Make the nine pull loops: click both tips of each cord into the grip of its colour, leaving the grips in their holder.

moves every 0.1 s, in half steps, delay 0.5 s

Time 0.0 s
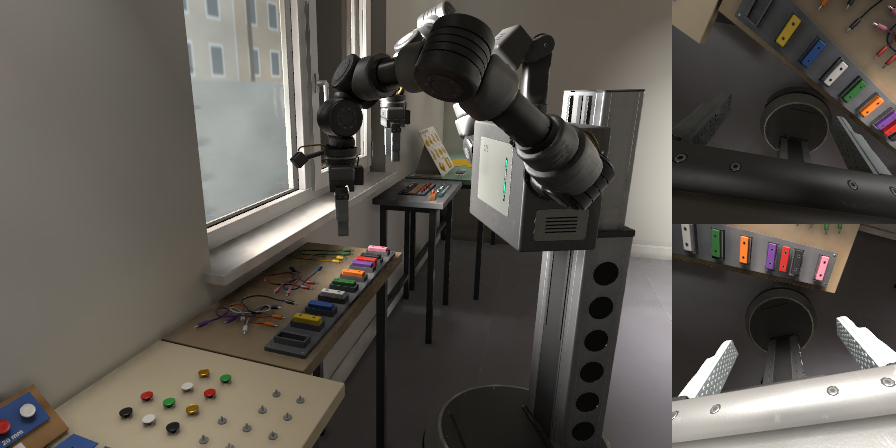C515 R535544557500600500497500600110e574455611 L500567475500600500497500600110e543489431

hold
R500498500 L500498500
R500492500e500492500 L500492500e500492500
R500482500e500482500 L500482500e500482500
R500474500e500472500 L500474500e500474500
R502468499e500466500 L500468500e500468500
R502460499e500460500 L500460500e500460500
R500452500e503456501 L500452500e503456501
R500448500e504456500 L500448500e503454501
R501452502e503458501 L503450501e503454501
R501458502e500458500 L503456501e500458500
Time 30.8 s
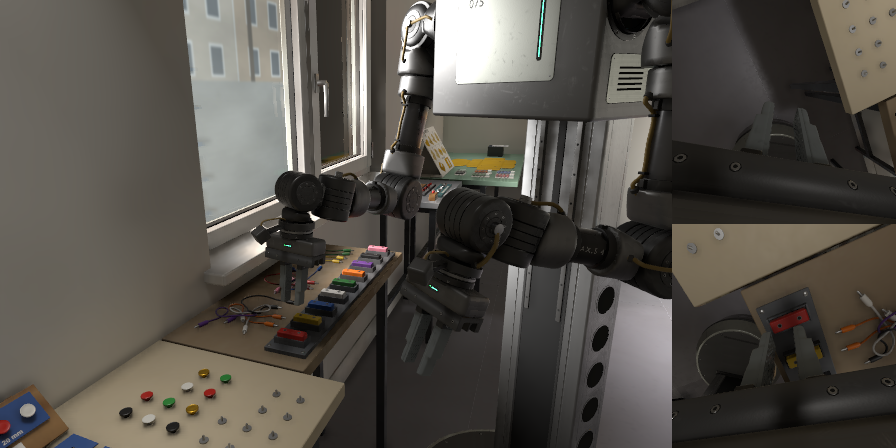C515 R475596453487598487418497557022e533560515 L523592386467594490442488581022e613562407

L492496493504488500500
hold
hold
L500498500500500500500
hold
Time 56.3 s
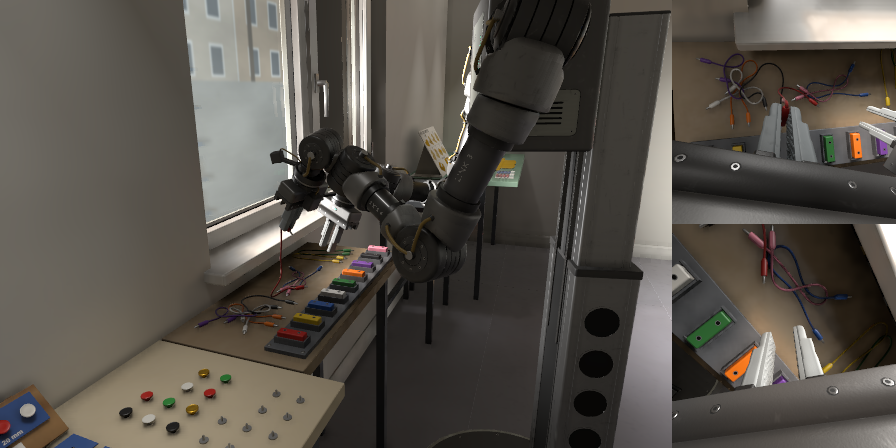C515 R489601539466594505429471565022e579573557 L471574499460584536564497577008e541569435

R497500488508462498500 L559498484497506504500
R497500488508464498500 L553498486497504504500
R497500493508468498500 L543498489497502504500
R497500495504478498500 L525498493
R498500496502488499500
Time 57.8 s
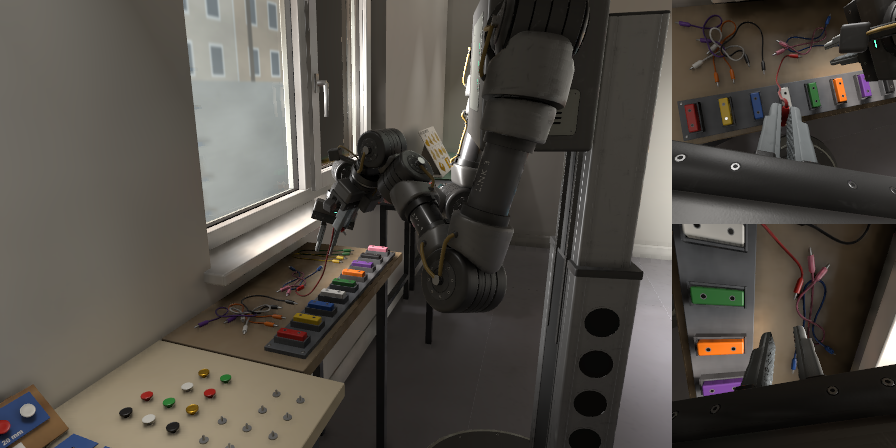C515 R488601534470595498405470505022e577573544 L498572492461583540571500570008e546572414

R501500497 L499500498 B500500541
R500500496 L500500496 B500500545
B500500538
B500500521
hold
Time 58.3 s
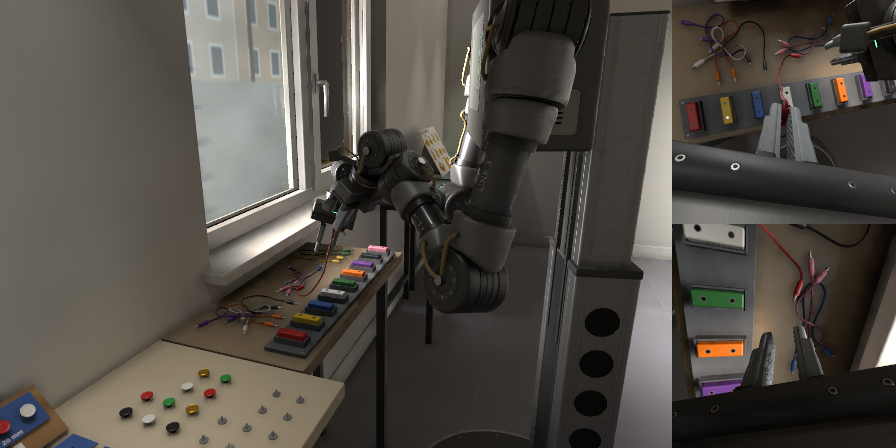C515 R486601530470595496405470502022e575573544 L498572489460583539569500572008e548572412

R500500504 L500500504
hold
hold
hold
hold
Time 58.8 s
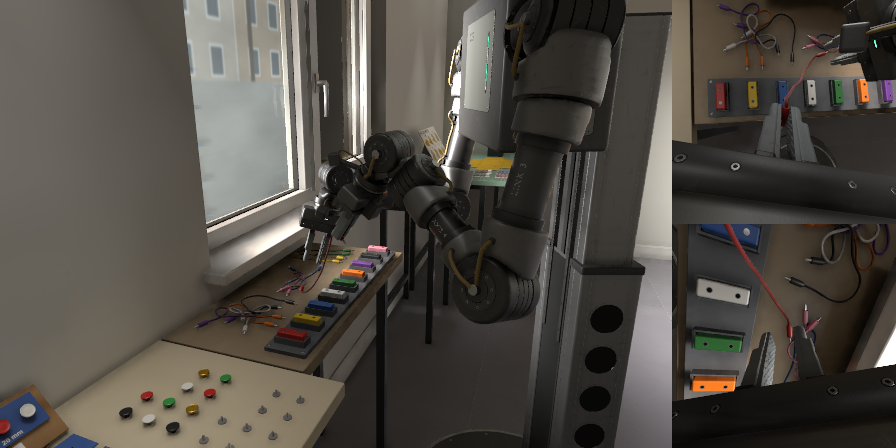C515 R481601517470595493405470492022e568573541 L498572477456583534561499579008e556572407

hold
hold
hold
hold
hold
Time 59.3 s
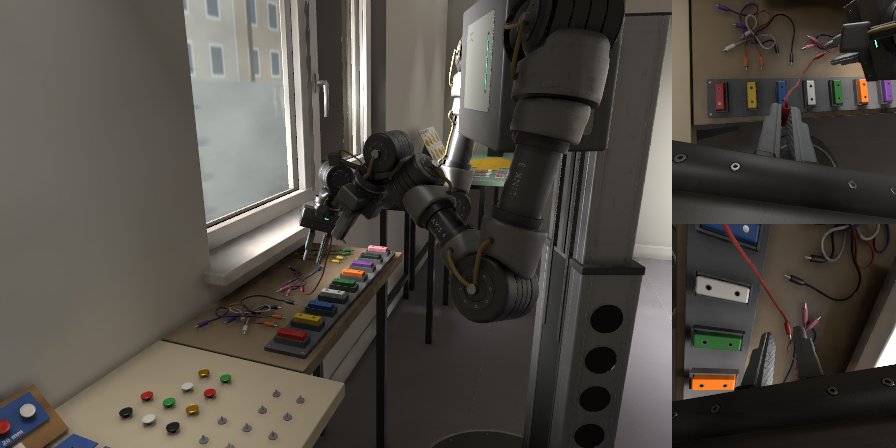C515 R481601517470595493405470492022e569573541 L498572477456583534561500579008e556572407

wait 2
R495512504504500494500
R489528510507500486500
R479548516511500477500
R473562522514500469500
R473566523516500468500
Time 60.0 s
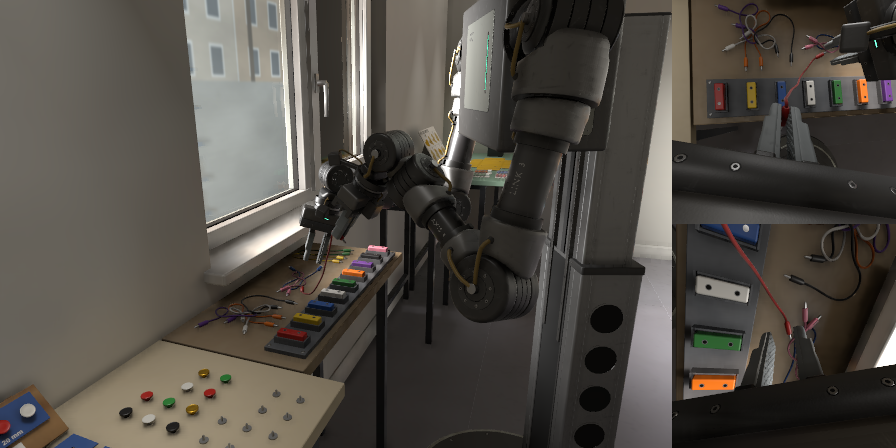C515 R481601517470595493405470492022e569573541 L498572477456583534561500579008e556572407

R480558518514500474500
R488548512513500485500
R496536506511500495500
R499526503509502500500
R498516501507500501500
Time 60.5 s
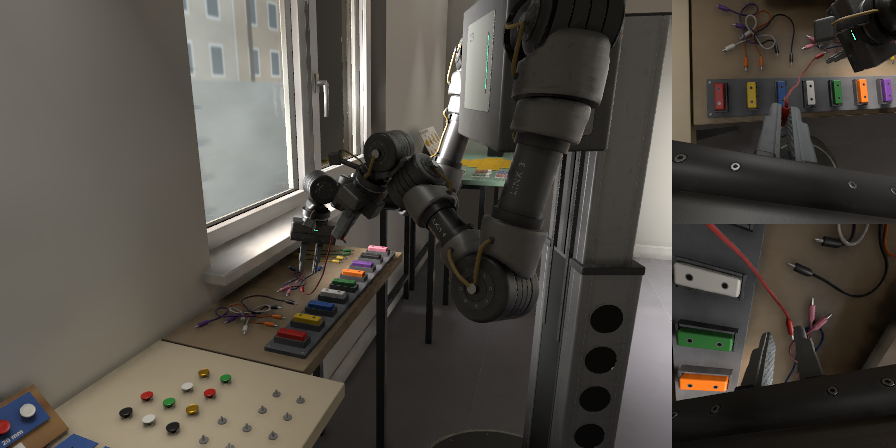C515 R476613521489599502401489490022e554569541 L498572477456583534561500579008e556572407

R500508500
hold
hold
R502502499500500500478
hold
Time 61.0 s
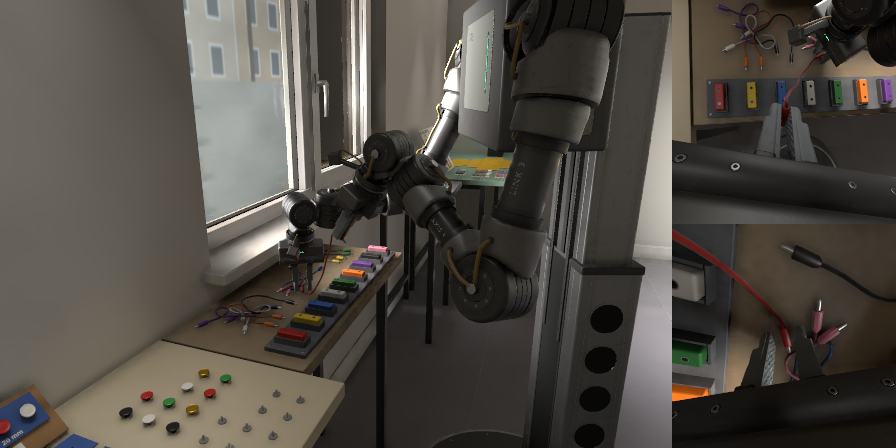C515 R474623524499599513400500490022e547567543 L498572477456583534561500579008e556572407

hold
hold
hold
hold
R500494500496500500500
R500482500491502500500
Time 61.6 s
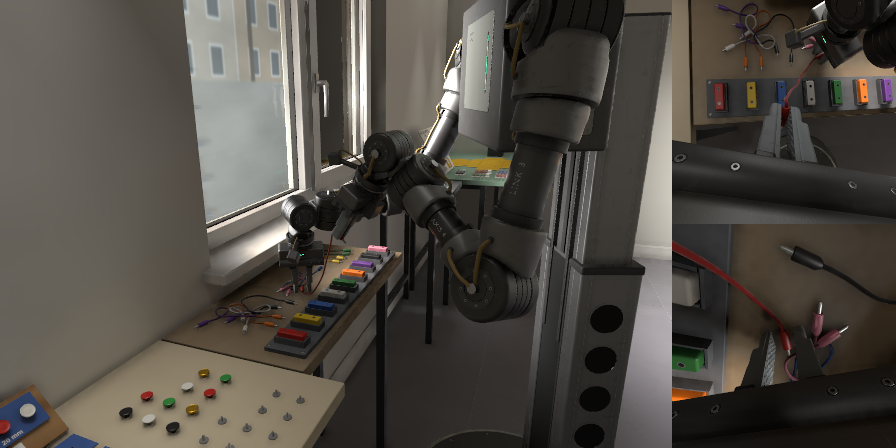C515 R474624524498599514401500490011e548567543 L498572477456583534561500579008e556572407

R500466500488506503500
R502454499487512506500
R502448499485518511500
R504452500488526517500
R504456500491530519500
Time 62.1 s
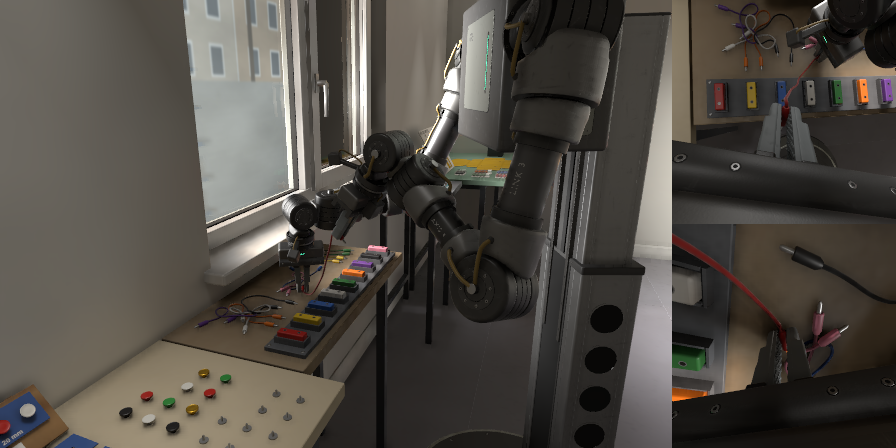C515 R474622524499599511400500490008e549567542 L498572477456583534561500579008e556572407

R504458500491530519500
R504458500489530518500
R504456498486532518500
R504456498486532518500
R503456501486530518500
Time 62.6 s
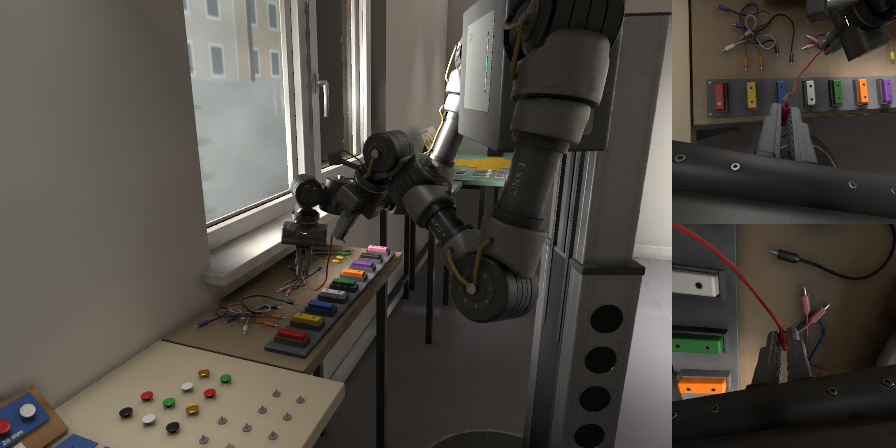C515 R475610523487599501401487510008e556570541 L498572477456583534561500579008e556572407

R505462497486528518500
R507470492484528518500
R510480489484528518500
R510486484482530517500
R511492482482528517500
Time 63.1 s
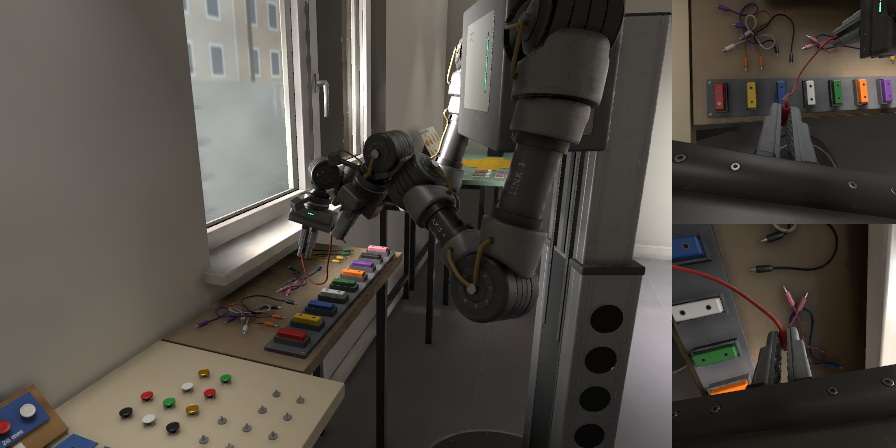C515 R476598523470595495412474539008e563572543 L498572477456583534561500579008e556572407

R511492482480526518500
R514492482479526516500
R513490481477526517500
R513492481476526515500 L496506495501498502500
R513492481475524516500e521498530 L485516487503494507500
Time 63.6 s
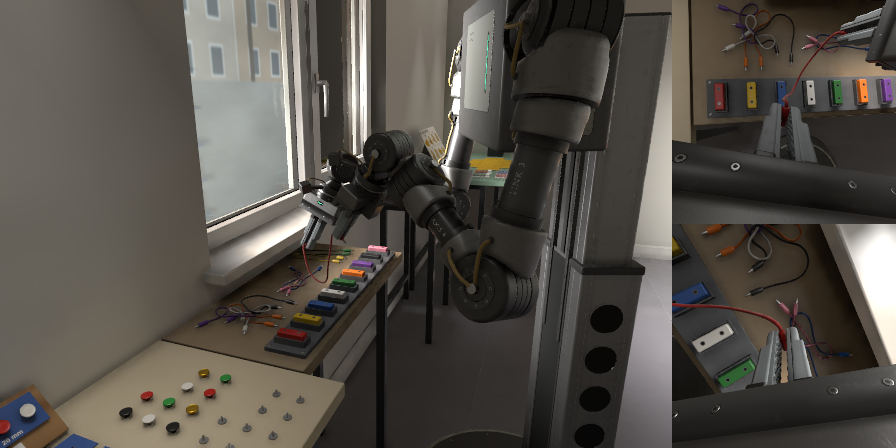C515 R478593520453588491431469565008e571574549 L498572477456583534561500579008e556572407

R513490481473522517500e529502511 L470530474507488514500
R514490478472522515500e538504496 L455544459512482521500
R511490482474520515500e541504488 L449552451514480525500e553498444
R512492483475518512500 L448554449513480527500e554496450
R510494489480514509500 L454544458508482523500
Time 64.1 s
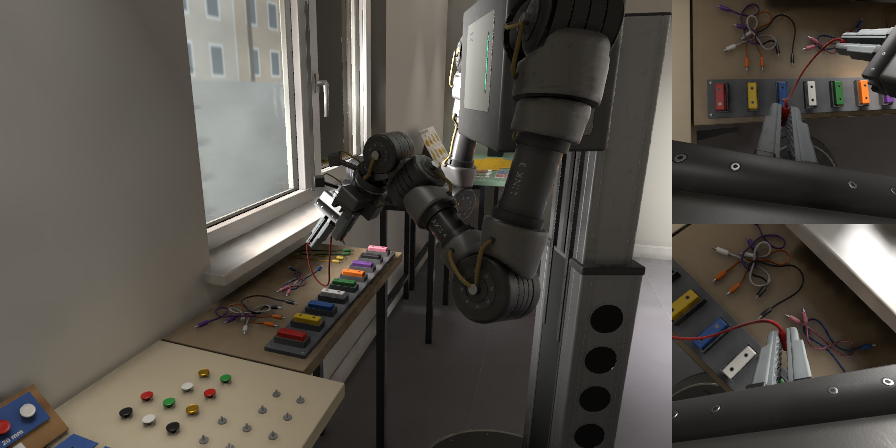C515 R481590515438577487453477585008e577574560 L496574476454582534559500581008e557572405

R506496493487508506500 L469528472505488515500
R501498497495504503500 L484514485503494507500
hold
hold
hold
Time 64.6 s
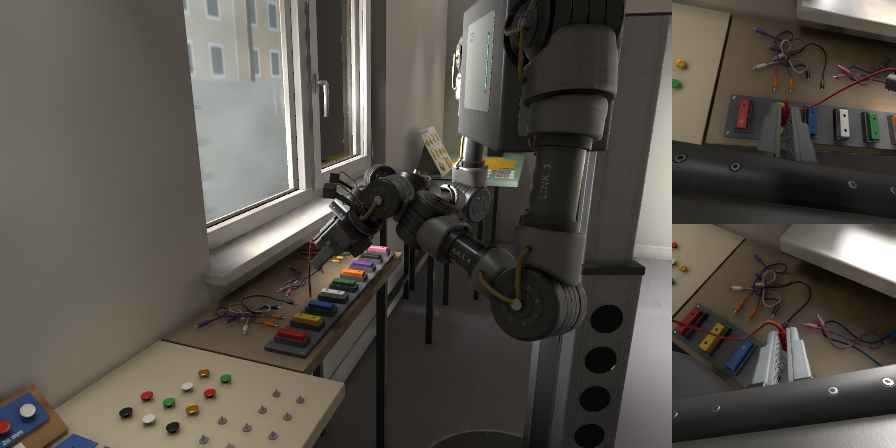C515 R485588511426565482471494595008e588575557 L484586465433567532545502589008e568572392

hold
hold
hold
B500500502
B500500509
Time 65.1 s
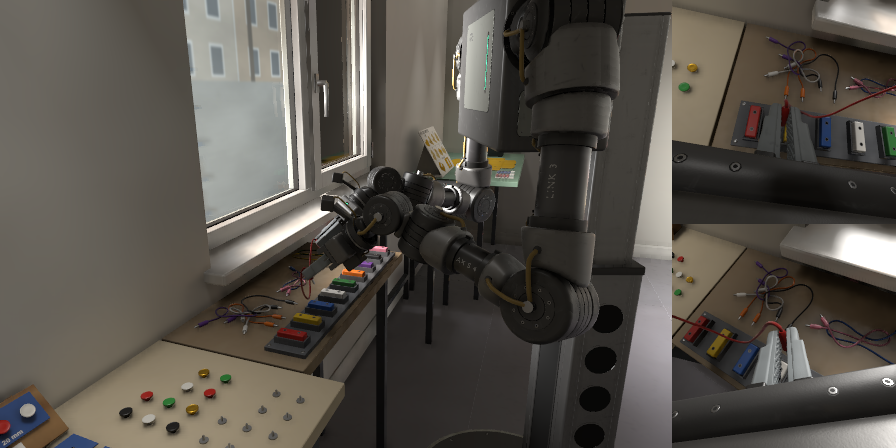C515 R485588510425564482473496596008e589575556 L482588463430564531542502591008e569572391

B500500520
R499500498 B500500533
L501500497 B500500544
R500500496 B500500553
B500500560
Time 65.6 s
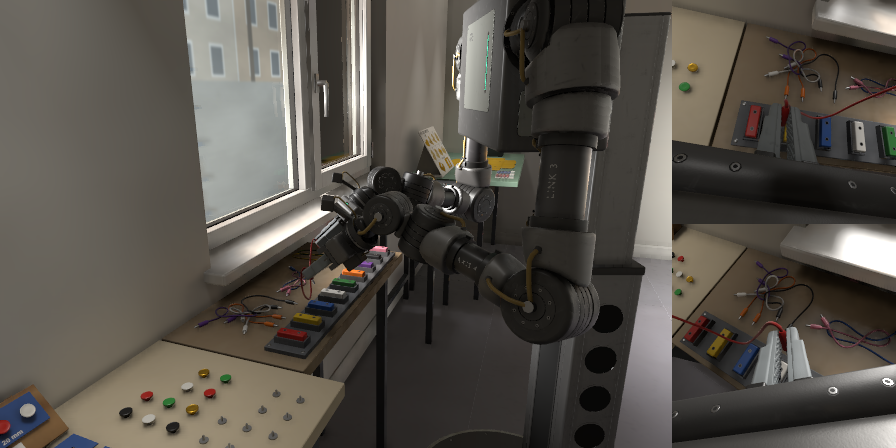C515 R485588509426564481472496596008e588575556 L482588462430564530542502591008e570572391

B500500568
B500500572
L501500497 B500500575
B500500576
B500500576
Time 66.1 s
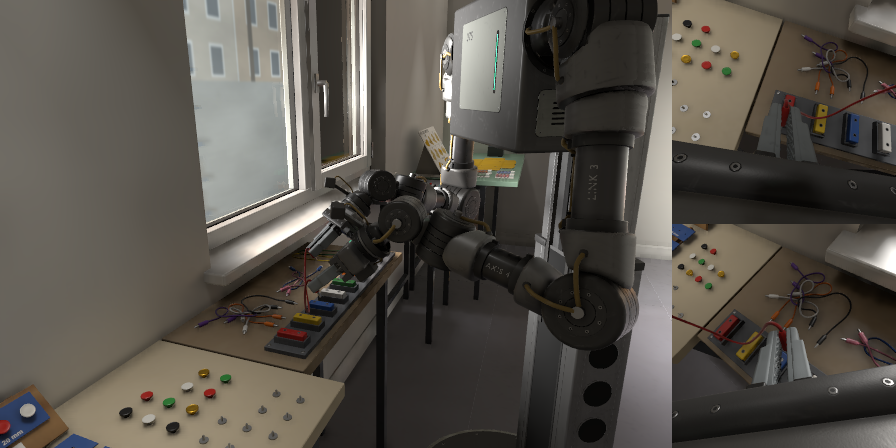C515 R481588488430564468455495589008e575575552 L487588442426564518525502597008e586572387

B500500572
B500500568
B500500562
B500500554
L498500501 B500500543
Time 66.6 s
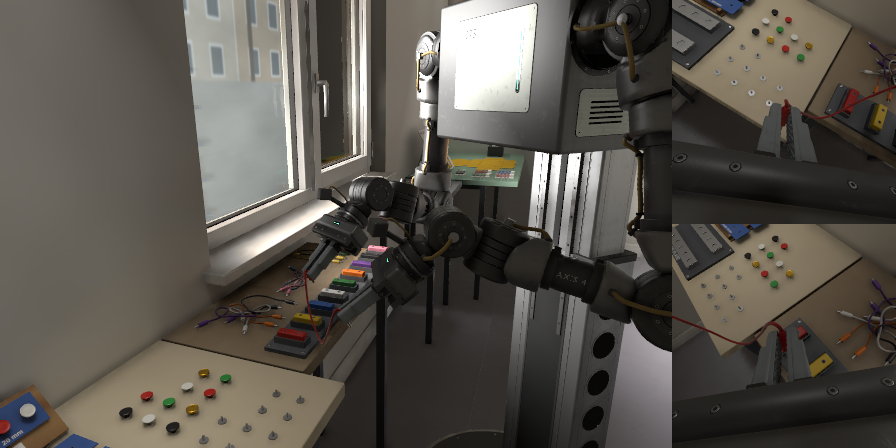C515 R483588454442564450432495573008e555575542 L502588411424564496497502600008e613571386

B500500533
R499500503 B500500522
L499498503 B500500510
R499500503
L498500501
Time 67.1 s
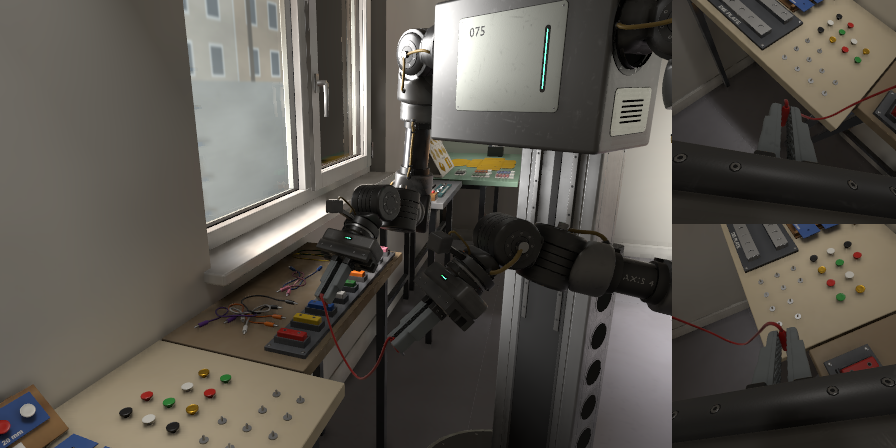C515 R492588429454564438418495556008e542575531 L520588391426564479475502597008e633571391

hold
L500500500
hold
hold
hold
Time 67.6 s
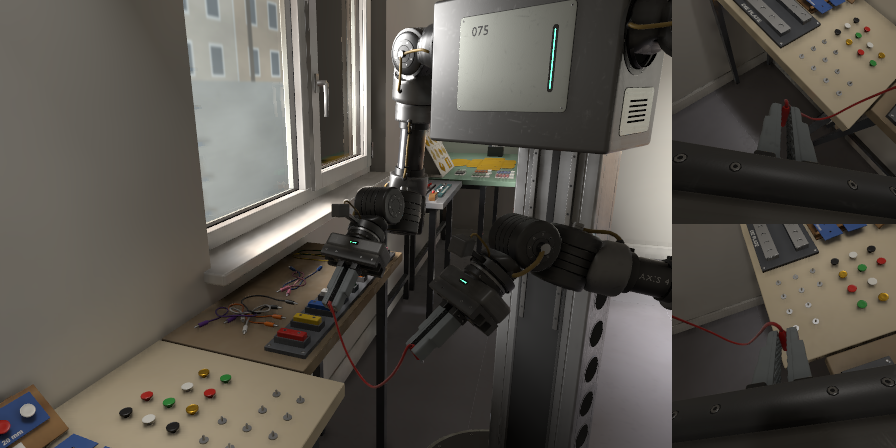C515 R494588425457564436415496553008e540575529 L523588388427564476471502596008e636572393

hold
hold
R493504508497504504500 L488502508501506502500
R485510516492510506500 L471504518501514506500
R474520530487518510500 L451508532501522511500
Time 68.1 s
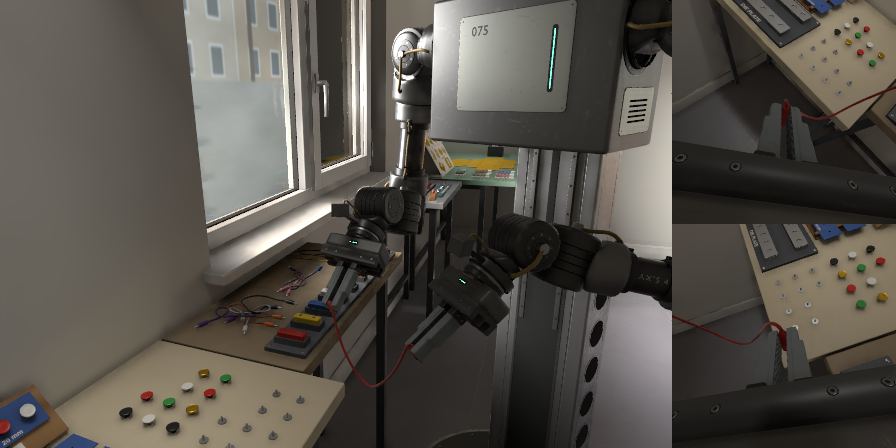C515 R494588425457564437415496553008e540575529 L523588388427564476471502596008e636572393

R468524539485526516500 L437512545502530514500
R464526546484530518500 L430514553505536515500
R463526544484530518500 L429514555506536517500
R465526543486530518500 L428514554504536518500
R465524543485532516500 L426514554504536518500
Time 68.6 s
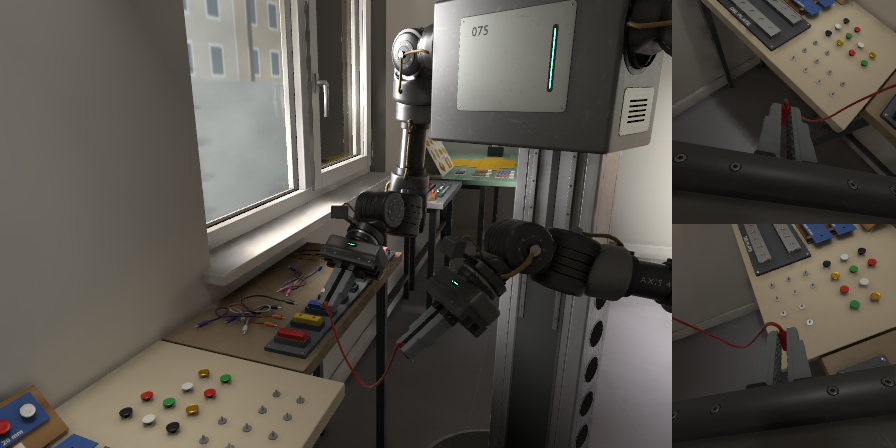C515 R491590428450559437419495559008e543574533 L517589392423561483479501598008e634571390

R467522542486534518500 L426514554503536516500
R468522541488534517500 L426514554501534517500
R470522540490534516500 L428512554501532517500
R472520540490534516500 L434510548503530516500
R474520539488534517500 L453508535501522513500
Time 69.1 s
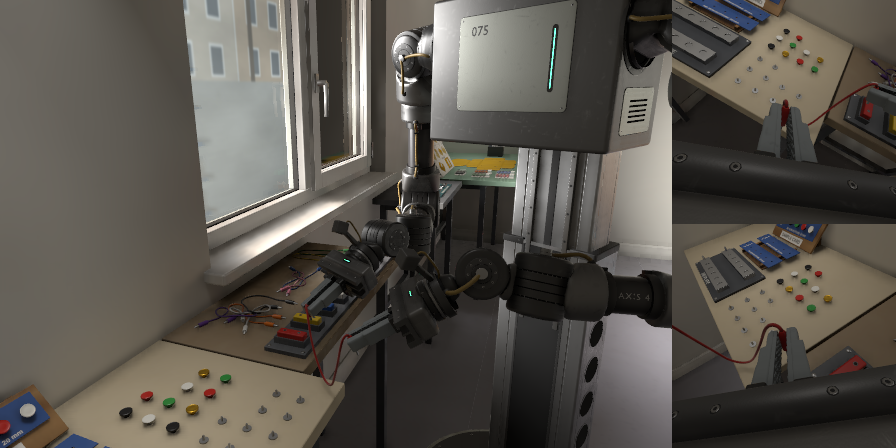C515 R481597440425541447440494580008e553573536 L498593405413548511511498599008e621569385

R474520539489534514500 L473504522502514508500
R478518534491532513500 L489502510
R482518528492526511500
R488520517494516507500
R494520507
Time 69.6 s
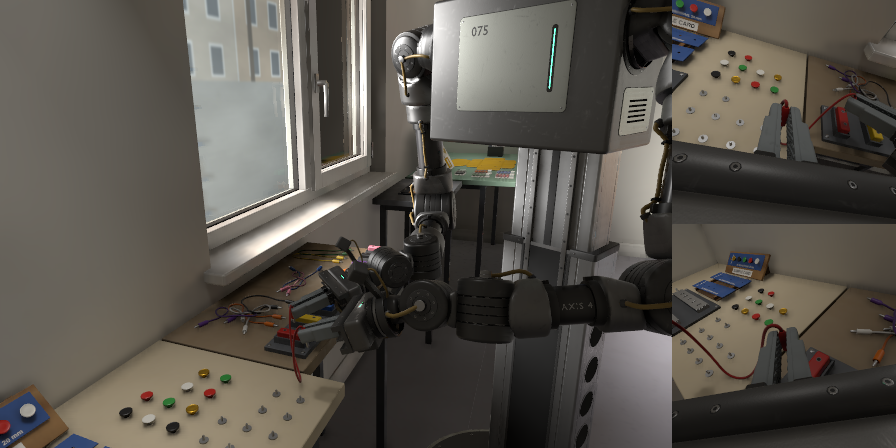C515 R473603451407523470469496595008e561574527 L480596418413536535537500593008e603566385

R499518503500502500500
R501518502
R500514500
R500510500
R500508500 L500500500
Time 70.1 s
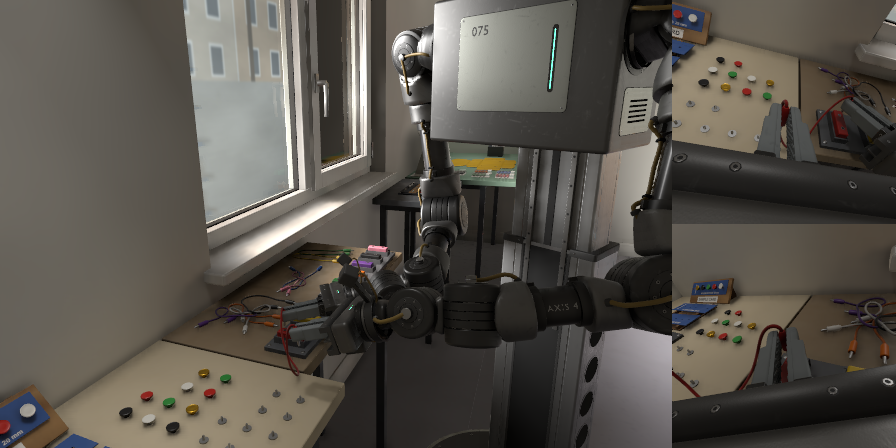C515 R469608457402514487487500599008e562574517 L479596419414534538540499592008e601566385

hold
hold
hold
R500512500
R500520500e491502495
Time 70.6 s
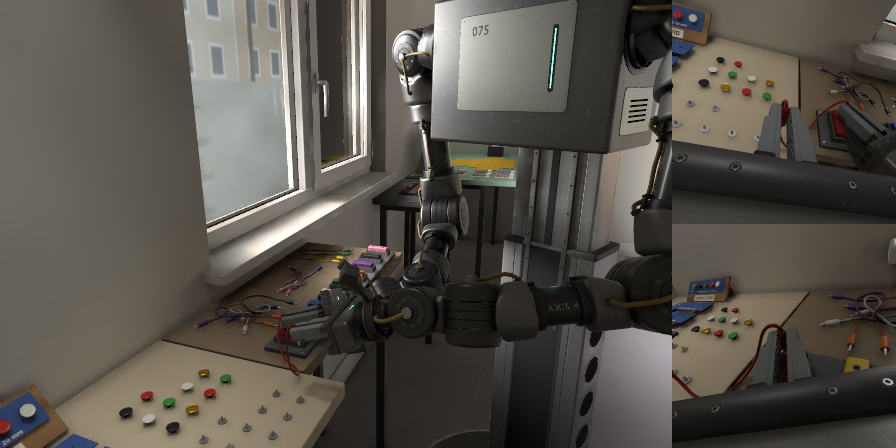C515 R469610457402513488488500599008e562574515 L479596419414534537540500592008e601566385

R500526500
R500532500
hold
R500524500
hold
hold
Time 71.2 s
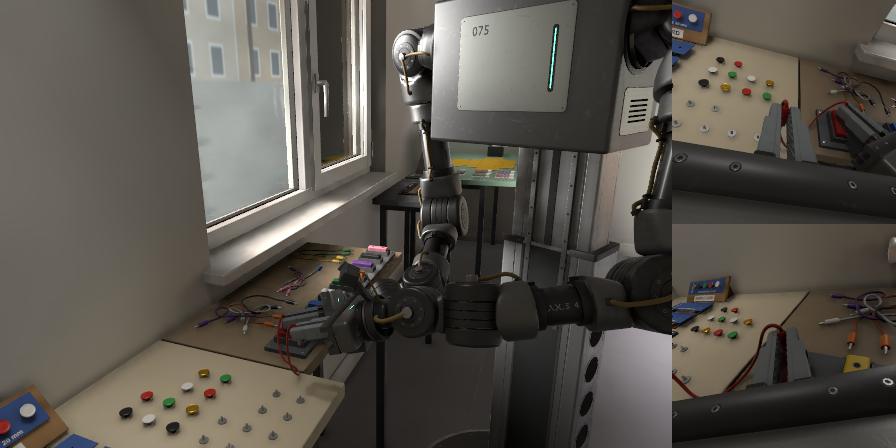C515 R469611457401511488488500599008e561574514 L479596419414534537540500592008e601566385

R500514500
R500506500503500492514
R500504500
R500502500
hold
R503498501
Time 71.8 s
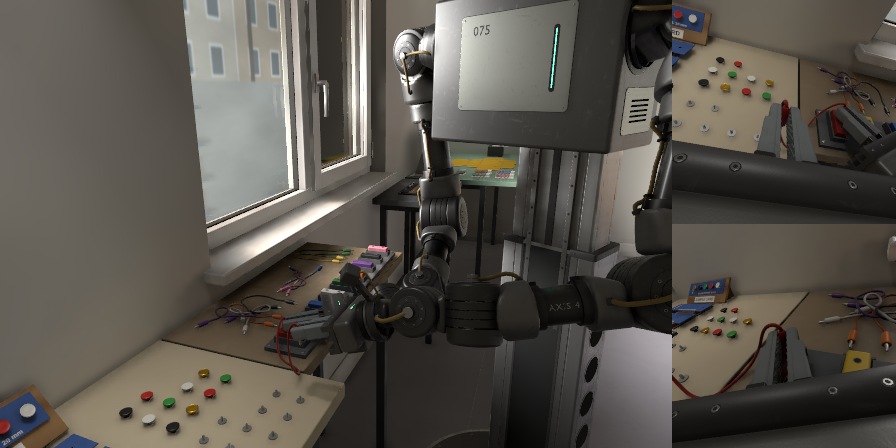C515 R469612457401510488488501599008e561574514 L479596419414534537540500592008e601566385

R512496501499500498500
R521490501500500496500 L499502503500502500500
R526468503501500488500 L501504517501506502500
R525446506502498481500 L504506536504510505500
R519438522503494474500 L504512566507512510500
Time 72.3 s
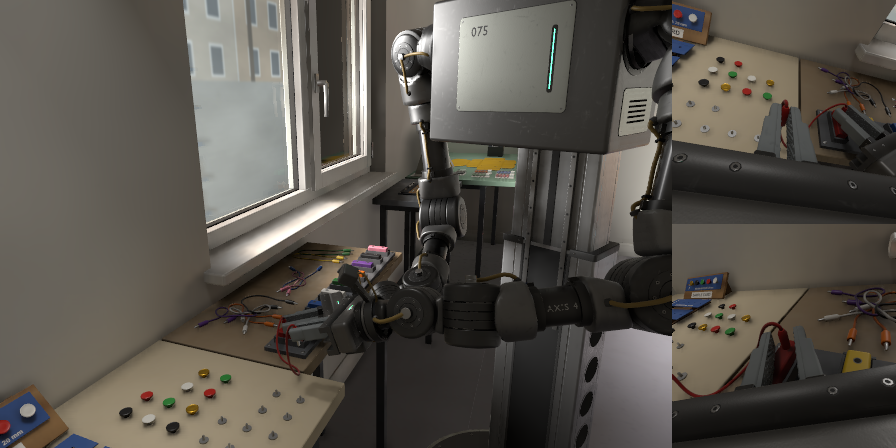C515 R469612457402513488488500599022e561574515 L479596419414534537540499592008e601566385

R514442540507488472500 L504518589509512514500
R513458567506480475500e499488611 L503522596507502514500
R516470587503474479500e484476646 L499522593504490514500
R520476599502474481500e475460664 L492526587504486514500
R523476602500476482500 L484528580503488512500
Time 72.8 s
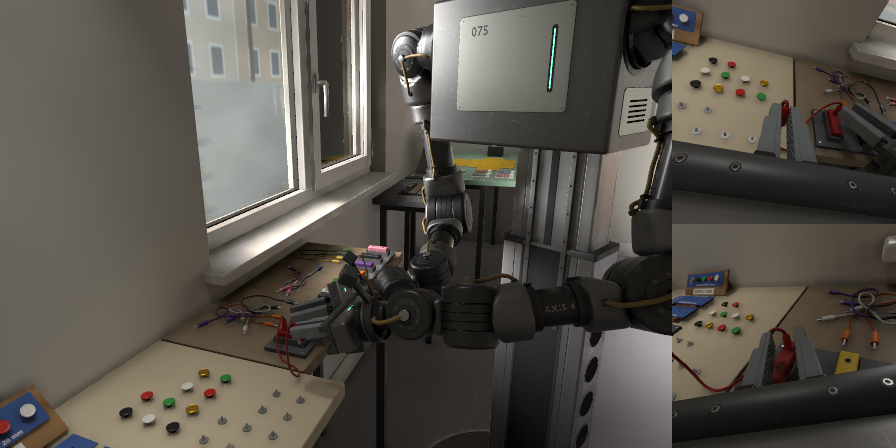C515 R474604458404524487487500599022e567573523 L479597424415531542544499590008e599566388

R521476596499478483500 L483528554502492510500
R516478587497484484500 L489526529
R513484560498490490500 L495524509501500502500
R508492532497494495500 L498520501
R503496512 L501518497
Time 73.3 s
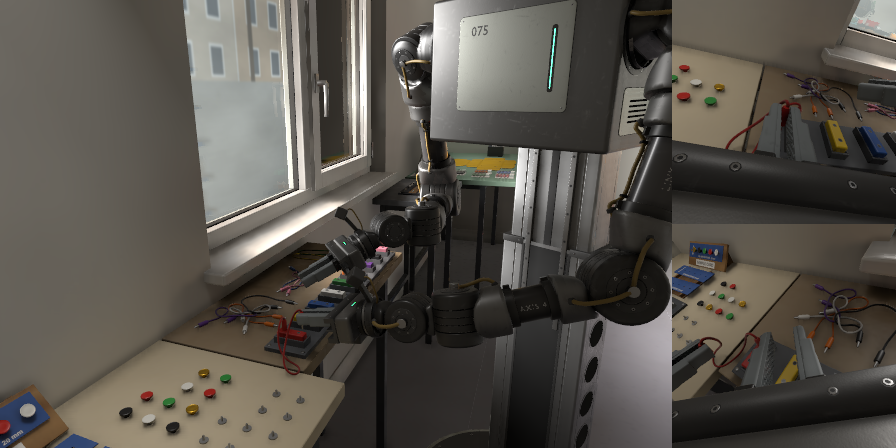C515 R479594479416545471468500595022e564564560 L478603449411517541542500591008e598570409

L500514500e490498493
Le492498493
L500504500
hold
hold
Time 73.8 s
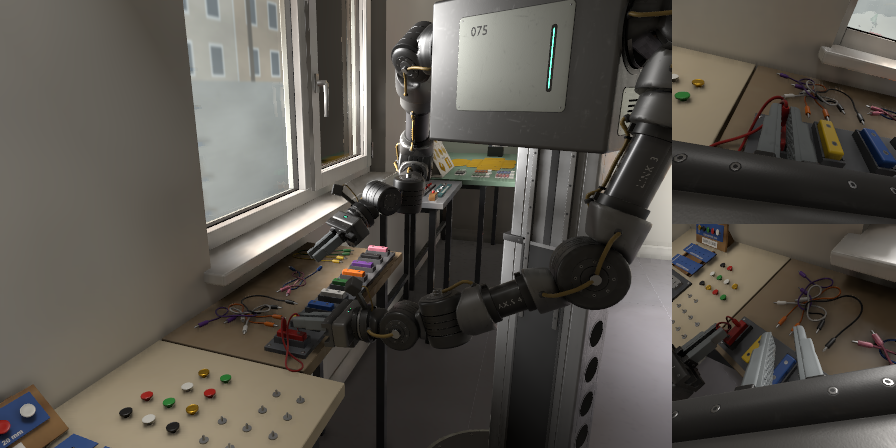C515 R483590496425553461457506590022e554550584 L476610454409514539540500592008e594569414

hold
Le496498491
Le491494480
Le487494477
Le486494480
L500510500
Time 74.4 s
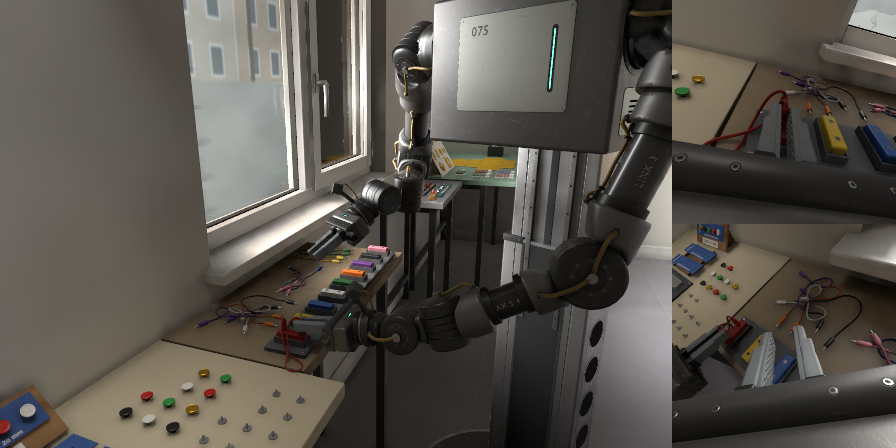C515 R483590496425553461457506590022e554550583 L476611454409513539540500592008e593569413

L500516500
L500522500
R498502501 L500528500e485494505
L500524500
hold
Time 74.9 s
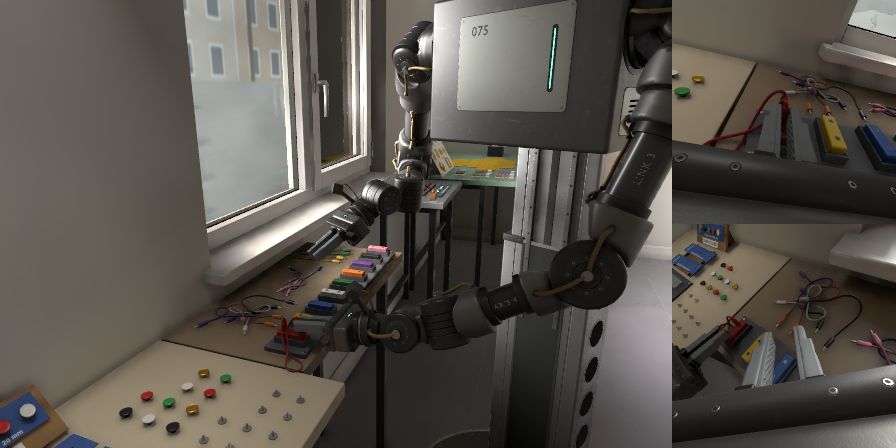C515 R483590496425553461457506590022e554550583 L476611454409513539540500592008e591568409

hold
L500514500
L500504500498500492514
L500502500
hold
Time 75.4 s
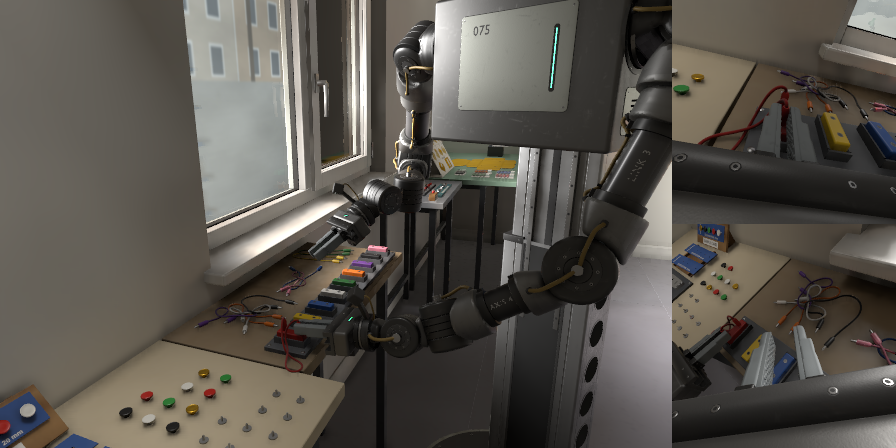C515 R483590496425552461457506590022e554550584 L476612454409511539540501592008e589567410

hold
R501498497 L502498499
R498502481503496496500 L509496496
R493506461507490492500 L518490492499500498500
R488512433513484485500 L524470489495500489500
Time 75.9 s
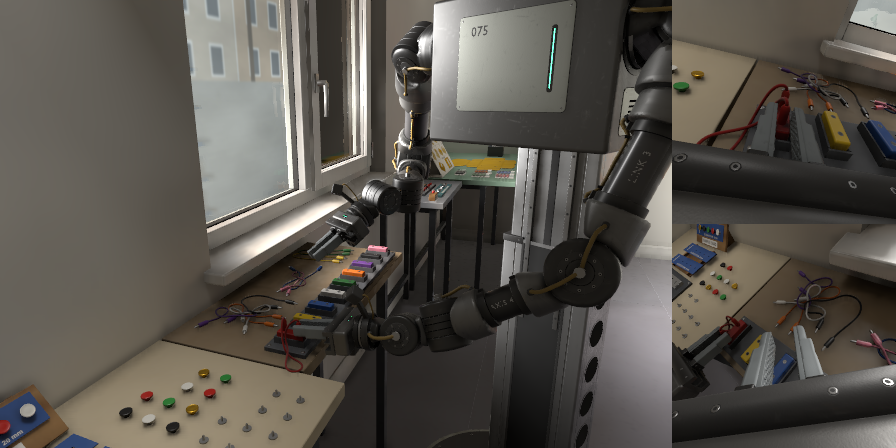C515 R483591496425553461457506590022e554550584 L476613455409514539540500592022e590567408

R485514410519480480500 L525448486493498481500
R483516398523480478500 L520442477493494475500
R481516394525480477500 L518450463494488472500
R481516394525480477500e436558367 L521472446496480473500
R483514393526480479500e419540368 L526492433499472474500e530504479
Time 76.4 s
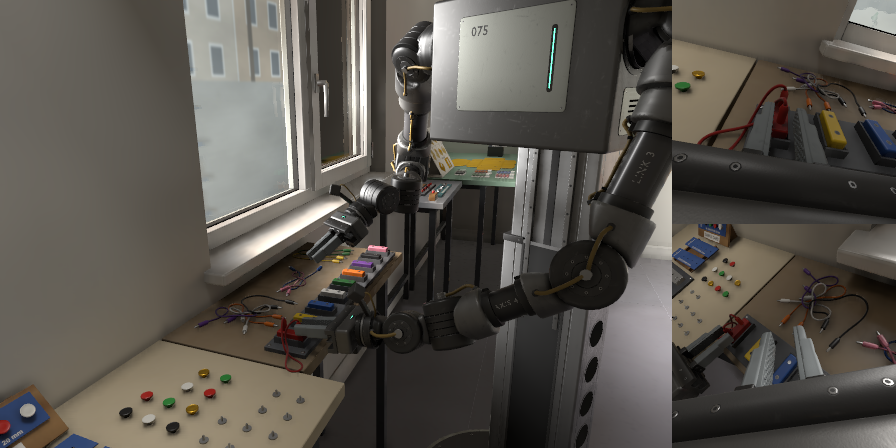C515 R482591491429557459453505588022e549555578 L479611454409516539540500592022e594568403

R485514392524482480500e421526365 L530502427500468476500e531504486
R482512396524484480500e442516362 L529504425501468478500
R483512393525484477500 L529504425501468478500
R484512399524486480500 L530502427501470478500
R485510407523488483500 L532502426501468479500
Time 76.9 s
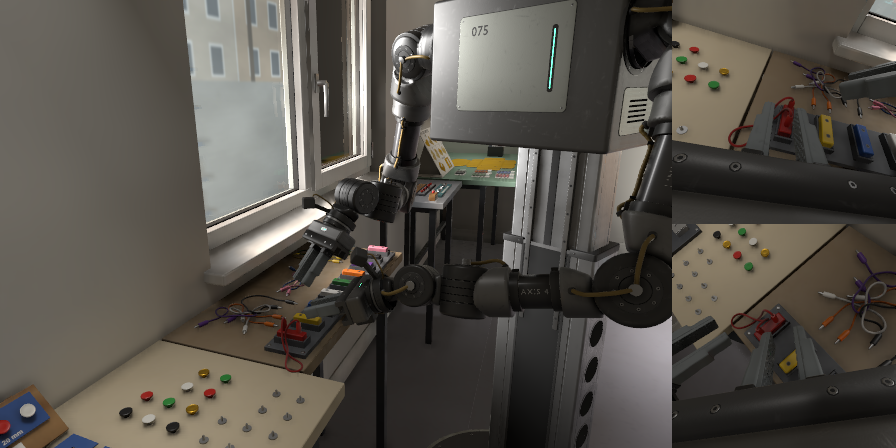C515 R477596463449578462438498579022e532570546 L485600444412539527528496596022e603569393

R488508426517490485500 L533504425501468479500
R492504460509494491500 L533502425502468477500
R499502487 L534500422504468476500e505498487
L535500424505468478500
L536500421505468478500
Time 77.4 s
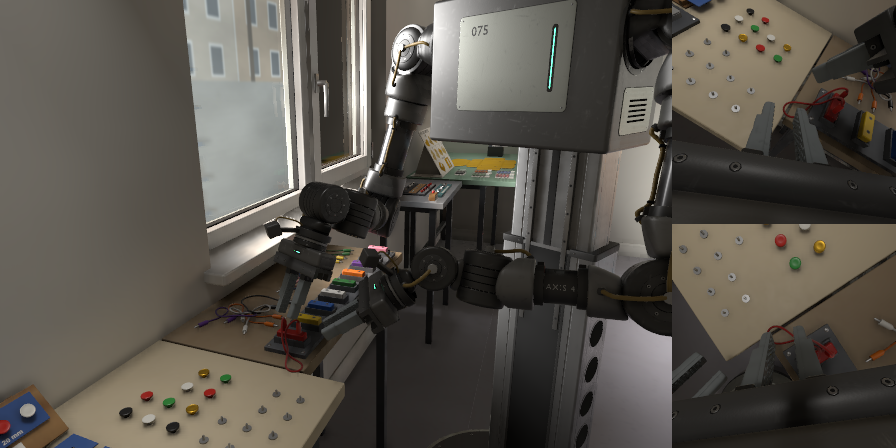C515 R472599435469592476427494568022e518571510 L493600424418557503499493600022e610570391

L535502420510470478500
L535502420512470479500
L539500422514470478500
L538498425517472479500
L537500423519472480500
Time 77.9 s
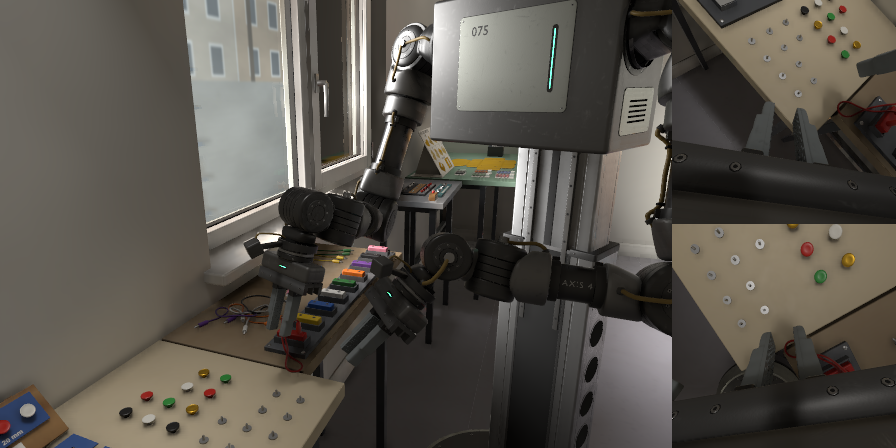C515 R471600428475595481424493565022e517569503 L502600403433573484468492595022e612570389

L538502425518472483500
L537500428518472483500
L532498432518474483500
L523498450514480487500
L516500468509486491500
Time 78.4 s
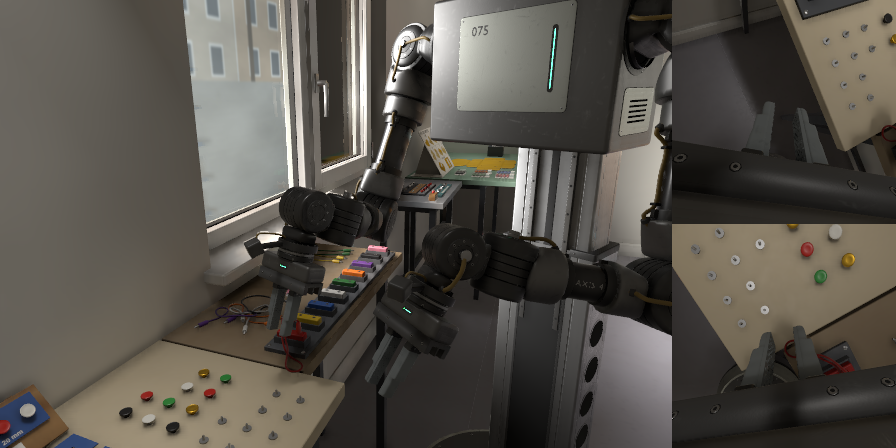C515 R471600428475595480424493565022e517569503 L513600382455587480443489581022e611573402

L506498484
hold
L500500500
hold
hold
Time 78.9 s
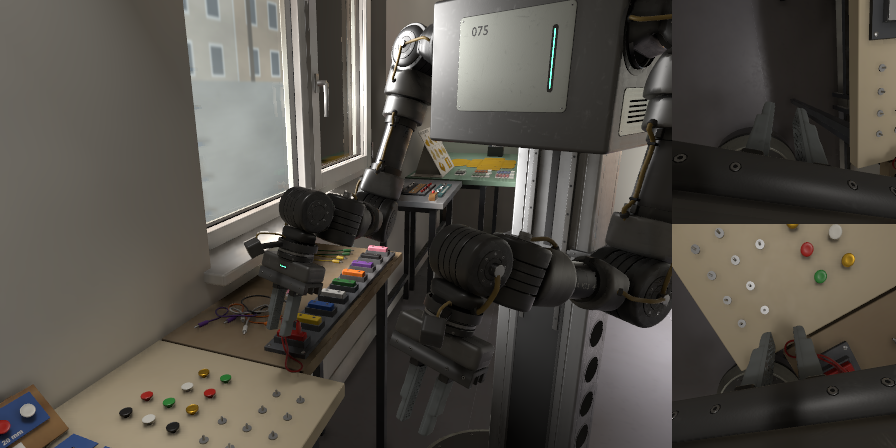C515 R471600427475595480424493565022e517569503 L521601366471595486425487565022e604572405

B500500497
B500500491
B500500484
B500500478
B500500472
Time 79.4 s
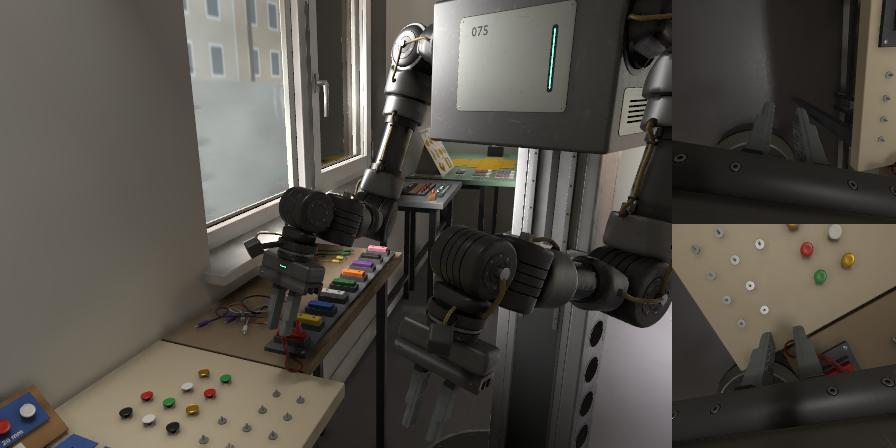C515 R471600428475595480424493565022e517569503 L522601364472595486424487563022e603572405

L499500503 B500500465
R499500503 B500500459
B500500454
L498498501 B500500450
B500500444
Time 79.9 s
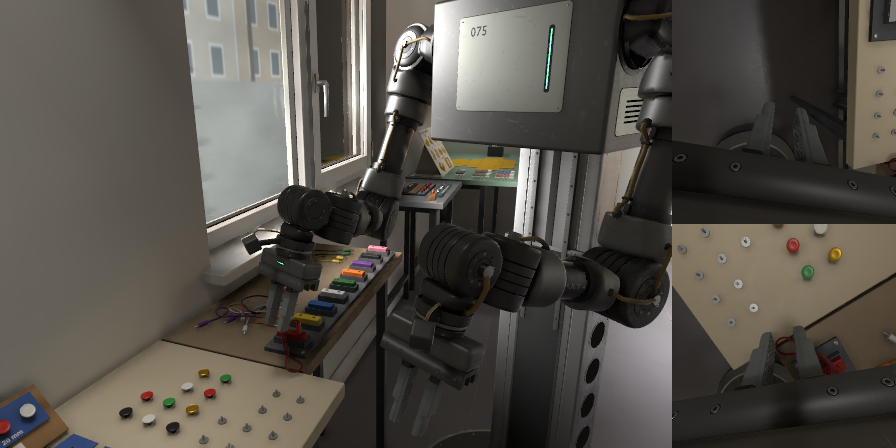C515 R468600434474595482428493569022e519569508 L516601369472595488427487567022e598572405

B500500439
B500500435
B500500431
R501498502 B500500427
B500500425
